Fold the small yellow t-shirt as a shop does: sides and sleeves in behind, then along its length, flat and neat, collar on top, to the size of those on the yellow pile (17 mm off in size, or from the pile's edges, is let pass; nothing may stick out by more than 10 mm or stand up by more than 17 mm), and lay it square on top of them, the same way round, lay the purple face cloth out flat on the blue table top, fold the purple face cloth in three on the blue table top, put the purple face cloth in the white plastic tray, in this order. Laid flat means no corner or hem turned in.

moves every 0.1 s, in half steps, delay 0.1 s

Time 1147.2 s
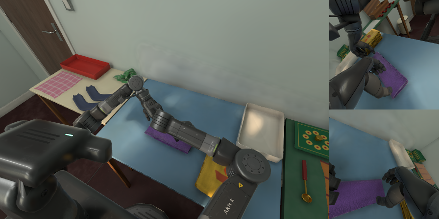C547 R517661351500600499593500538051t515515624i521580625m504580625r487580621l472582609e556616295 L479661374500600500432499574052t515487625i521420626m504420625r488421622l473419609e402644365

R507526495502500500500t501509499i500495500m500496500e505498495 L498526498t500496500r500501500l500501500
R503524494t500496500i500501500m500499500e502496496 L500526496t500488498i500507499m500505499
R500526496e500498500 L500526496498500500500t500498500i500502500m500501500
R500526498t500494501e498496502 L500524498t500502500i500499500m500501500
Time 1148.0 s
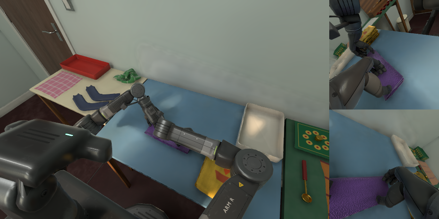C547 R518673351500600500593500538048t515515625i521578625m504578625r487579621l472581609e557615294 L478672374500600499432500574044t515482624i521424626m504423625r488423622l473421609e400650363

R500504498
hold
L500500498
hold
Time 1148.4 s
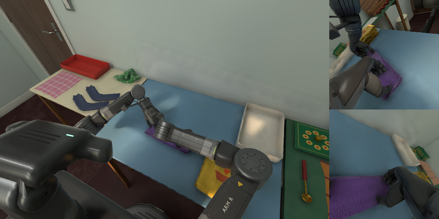C547 R518674351500600500593500538048t515515625i521578625m504578625r487579621l472581609e557615294 L478674374500600499432500574044t515482624i521424626m504424625r488423622l473421609e400650363

hold
R500502498 L500502498
R500504498t499500500i500500501 L500504498m500500501
R500504498
R500504498m500501501
Ri500501500 Lt500501500
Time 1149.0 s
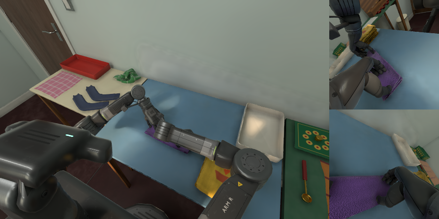C547 R518674351500600500593500538048t515515625i521578626m504578626r487579621l472581609e557615294 L478674374500600499432501574044t515483624i521424625m504424626r488423621l473421609e400650362

L500504498
Rt500501499
hold
Rm500501500
Lm499499500
Rt500503501i500497500m500497500r500497500l500496500 Lt500498501i500503500m500503500r500503500l500503500
R498504498500500498500t500505501i500494500m500495500r500495500l500494500 L500504498500500500500t500495500i500505500m500505500r500505500l500505500
R498504500500500496500m500495500l500494500 L502504498498500500500i500505500m500505500l500505500
R496504500503500494500t500505500i500494500m500495500r500495500l500494500 L502504498498500498500t500494500i500505500m500505500r500505500l500505500
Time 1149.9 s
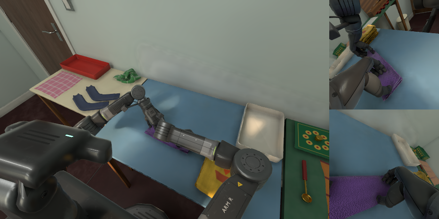C547 R518674351501600501593499538043t515517625i521575626m504575625r487576621l472576609e556615295 L479674374500600499432501574039t515481625i521427625m504427625r488427621l472425609e400650362

R496504500503500494500t500505500i500494500m500495500r500495500l500494500 L502502498498500498500i500505500m500505500r500505500l500505500
Ri500494500m500495500l500494500 L502504498t500495500i500505500m500505500r500505500l500505500
R498506500t501505500i500493500m500495500r500496500l501495500 L502504496498500500500t500494500i500506500m500505500r500505500l500505500
Rt501505500i500493500m500495500r500495500l501495500 Lt500494500i500506500m500505500r500505500l500505500
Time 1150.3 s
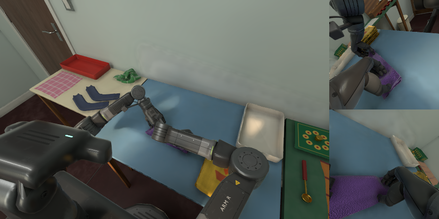C547 R517674351504600502592496538034t514520625i521569626m504569625r487570621l472569609e555615296 L479674374502600498432503574030t515477625i521432626m504432625r488432622l472431609e401651362

R498504500t501506500i500493500m500495500l500495500 L502504496t500494500i500507500m500505500r500505500l500505500
Rt501506500i500492499m500495500r500496500l500495500 Lt500494500i500507500m500506500r500505500l500505500
R498504500t501507499i500492499m500495500r500495500l500495500 L502504498t500493499i500508499m500506499r500505500l500505500
R498506500t500507499i500493499m500495500l500495500 L502504498t500492499i500509499m500506499r500505500l500505500
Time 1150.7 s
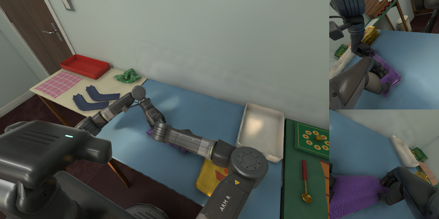C547 R517674351504600502592496538023t515524625i521561626m504563625r487565621l472563609e555615296 L480674373502600498433503574020t515472625i521437627m504437626r488438622l472437609e401651362

R498506500t500507500i500494500m500496501r500495500l500495500 Lt500492499i500509499m500506499r500505500l500505500
R498504500t500506500i500494500m500496500r500495500l500495500 L500504496t500498499i500507499m500506500r500505500l500505500
Rt500501500i500493500m500495500r500495500l500495500 L500506496i500502499m500506500r500506500l500505500
R498506500i500492498m500494499r500495500l500495500 L502506496m500507499r500506500l500505500
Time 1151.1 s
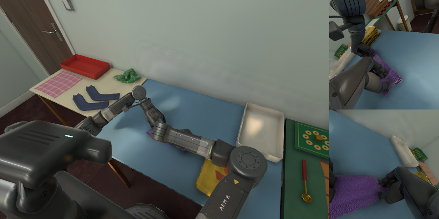C547 R516674352504600502592496538014t515527625i521556627m504558626r487559622l472556609e555615296 L481674373502600498432503574014t515471625i521442627m504442626r488444622l472444609e402651362

Ri500492498m500494500r500495500l500495500 Li500501499m500507499r500506500l501505500
R496504500m500494500r500495500l500495500 L502504498t500492498i500505498m500503498l501502500
Ri500498500m500494500r500495500 Lt501483495i499509497m500504497
R496504500m500494499r500494500 L502504496t502475492i499513495m501506496r500501499
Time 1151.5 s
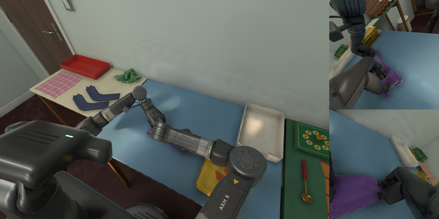C547 R516674352504600502593496538012t514525625i521550626m504552626r487553622l472550609e554615297 L481674372502600498433503574012t516472625i521444625m504445626r487450622l473448609e402651362

Rt501515497i499494498m500497498r500494500l501499500 Lt502475492i499513496
R496506500t502524494i499489496m501495497 L502504496
R496504500t503530491i498486494m501494496 L502504496t501477492r500501500l500501500
R496504500t503529491i498486494 L505504495t501476491i499513495m500507497r500502500l500502500
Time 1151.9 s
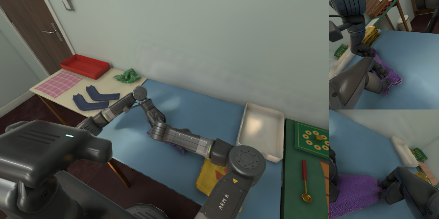C547 R516674352504600502592496538008t515527625i521549625m504550626r487548622l473549609e554615297 L482674372502600498432503574007t516468624i521446625m505445625r487450622l473448609e402651362

Ri499485494 Lm500508497
R498504500m500492497 L505504495r500502500
Rt504528490m500492496r501499499 Ll500501500
R498506500 Lt502475491i500513495r500502500
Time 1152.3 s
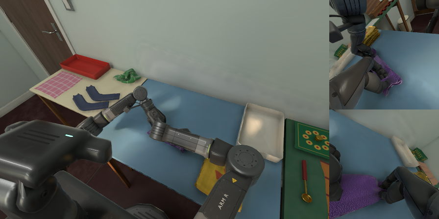C547 R515674352504600502593496538006t514528625i520548625m504550626r487548622l473549609e554615297 L482674372502600498432503574007t516468624i520447625m504446625r487451622l473450609e403651362

Rm501492496
R498504498
Li498513495m500508497
Rt504529490
hold
Lt501474491i499514495
hold
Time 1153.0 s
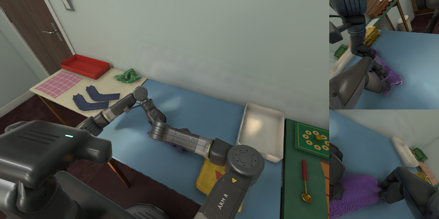C547 R515674352504600502593496538006t514528625i521548625m503550626r488548622l473549609e554615297 L482674372502600498433503574006t516468624i521447626m503447625r487452622l473451609e403651362

Li499514494
Lt501473490i498514494m501509496
hold
L500504498
R498500498 L500500498
R498490498e496484502 L502490498
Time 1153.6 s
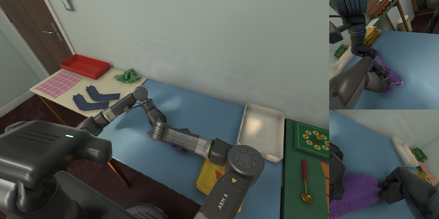C547 R515674352504600502593496538006t514528625i521548625m503550626r488548622l473549609e554615297 L483674372502600498432503574005t517468625i523448626m504447626r487452622l473451609e403651362

R500480498e498470500 L502482498
R500472498m502491496e498464500 L502474498
R502470498e498468498 L500472498t501473490
R504470500500498500500e498466496 L500470498500498500500
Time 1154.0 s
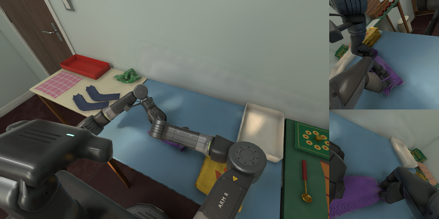C547 R515670353504600502592496538006t514528625i521548625m504550626r488548622l473549609e553609297 L483670372502600497432503574005t517468625i523448626m504447626r487452622l473451609e404649363

R504472500500496500500t503529490e501466494 L500472496500496500500
R504472500e501468494 L500474496
R506472501500496500500e501474494 L502472498500496500500
R506472503e503478492 L502470498
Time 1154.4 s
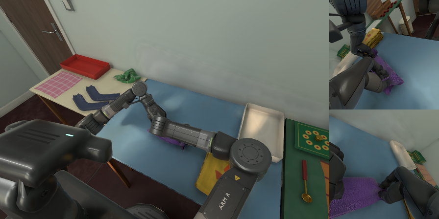C547 R516664353504600502592496540006t515528625i521548625m505550626r488548622l473549609e553603296 L483664372502600497431503572005t516468625i523448626m504447626r487452622l473451609e404647364

R506480501500498500500 L500478496500496500500
R504486500
hold
hold
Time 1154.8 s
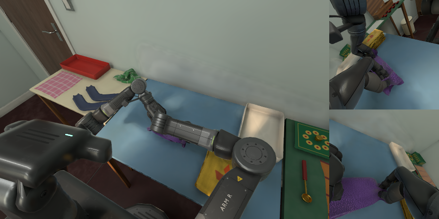C547 R517662354504600502591496541006t515528625i521548625m505550626r488548622l473549609e554601295 L483662371502600497429503571005t516468625i523448626m504447626r487452622l473451609e404646364

hold
hold
R509482505500490500500 L504482496502492500500
R520468514500480500500 L509468493502482500500
R528458517502474500500 L513458489500476500500
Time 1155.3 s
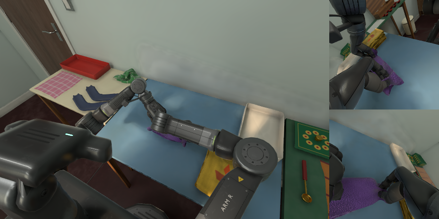C547 R519659355504600502588496547006t515528625i521548625m505550626r488548622l473549609e555599293 L484659371502600498426503567005t516468625i523448626m504447626r487452622l473451609e404645364

R528462517502474500500 L515462490500476500500
R528462519502474500500 L517462490500476500500t502473490m501509496
R530464520500476500500 L520464488500476500500
R530468518500476500500 L520466486500476500500
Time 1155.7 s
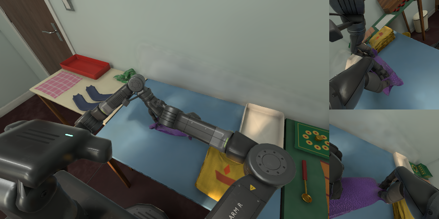C547 R525652359503600503579496561006t516528625i521548625m505549626r488547622l473549609e560597287 L488652369502600498415503553005t515467625i523448626m504447626r487452622l473451609e405642365

R530470518500476500500 L522470486500476500500
R530472520502476500500 L526472487500476498500
R530472520502474500500 L526474487500474500500
R530476518500474500500e517496474 L528476485500474500500
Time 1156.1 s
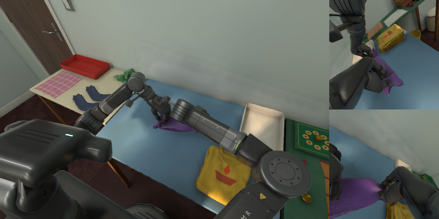C547 R531646364502600504567496574005t516528625i521548625m505549626r488547622l473549609e564596282 L493646367503600498408503538005t515467625i523448626m504447626r487452622l473451609e407640366

R530478518500476500500e512496479 L528478485500476500500
R530482518500476500500 L528482483502476498500
R528484517502476500500 L530484483502476498500
R528492515502474500500 L530492483500474500500i497514494
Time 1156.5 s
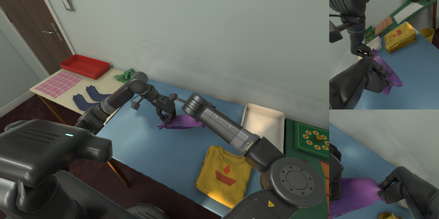C547 R537643367502600504554496584005t517528625i521548625m505549626r488547622l473549609e566596278 L499643364503600500402503522005t514467625i523448626m504447626r487452623l473451609e411638366

R528494517502474500500 L532492486500474500500
R528494517500476500500 L534494486500474500500
R526494517500476500500 L534496484500476500500
R526496515500476500500 L534496484500476500500
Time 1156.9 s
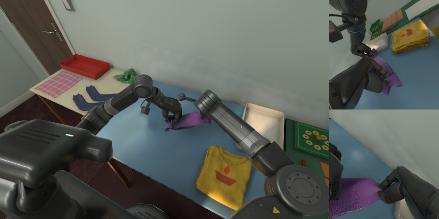C547 R543642371501600504538496592005t517529625i521548625m505549626r488547622l473549609e569598275 L506642362503600499400503504004t513467625i522448626m504447626r487452623l473451609e416637365

R526498515500476500500 L536498484500476500500
R526498515502476500500 L536498484500476500500i498514494
R526498515502474500500 L538498484500474498500
R525498513500474500500 L538498484502474498500
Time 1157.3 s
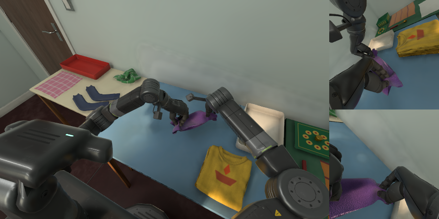C547 R548642375500600504522496598005t518529625i521548625m505548626r488547622l473549609e570601274 L514642359503600500401503487004t513467625i523449626m504447627r487452623l473451609e423636364

R523498513500476500500 L538498486502474500500
R522496515502476500500 L540498487500476500500
R524496515502476498500t500529490 L540496485500476500500
R523498513500474498500e497510510 L542496485500476500500
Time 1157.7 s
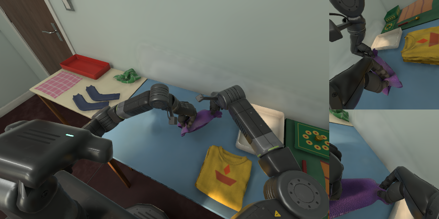C547 R554642378499600505505496600005t518529625i521548625m505548626r488547622l473549609e570604275 L522642356503600500404503471004t512467625i523449626m504447627r487452623l473451609e431634361

R523498513500474500500e494508513 L542498487500474500500
R523498511500476500500 L542500487500474498500
R521496511502476500500 L544496487502476498500e543476481
R519498510500476500500 L544496487502476500500e541466481
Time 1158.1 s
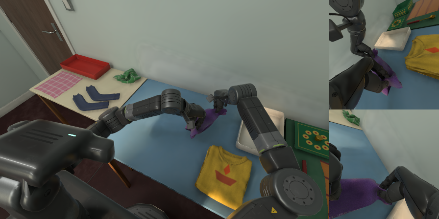C547 R559642380499600504488495599004t519529625i521548625m505548626r488547622l473549609e569606277 L531642354503600501411503454004t512467625i523450625m504446627r487451623l473451609e440631358

R521498511500474500500 L546496487500474500500e541456481
R521496511500474498500 L546498487500474498500e541454481
R521498509500474498500 L546498489500476498500t506473490e543454477
R521496509500476498500 L546498489500476500500e544454471
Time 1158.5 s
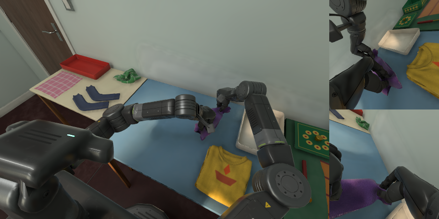C547 R563642382498600504470496595004t519529625i521548625m505548626r488547622l473549609e566608282 L541642352502600501420503440004t511467625i523450625m504446627r487451623l473451609e448622354

R519496506500478500500 L544496489500476500500r501502499e544456467
R510498503500484500500 L527496491e529468477
R502498500 L510496497502494498500e511488489
hold
